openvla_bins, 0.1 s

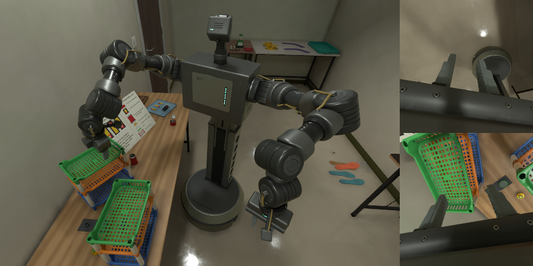R -414 74 802, -25 59 76, 74 63 -25, 70. L 189 291 598, 0 76 65, -80 -39 46, 36. Base. Camera 943, 1 -76 -65

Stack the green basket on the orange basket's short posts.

done
